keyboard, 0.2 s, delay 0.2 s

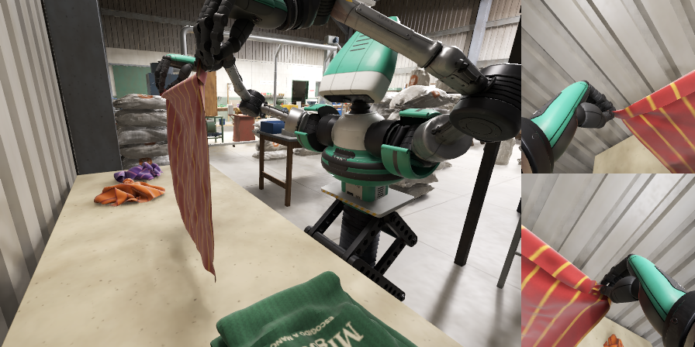R -274 -15 760, -46 84 -29, -71 -55 -44, 0, tips 16 39 125, 21 52 126, 4 48 126, -13 47 121, -28 49 109. L -83 -49 411, -49 84 -24, 76 54 36, 0, tips 14 -44 124, 22 -52 126, 4 -43 124, -13 -47 122, -28 -49 109. Base. Camera 1268, 0 29 96, 100 -1 0

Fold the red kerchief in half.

R> a13 f1 s7 L> a13 f1 s8
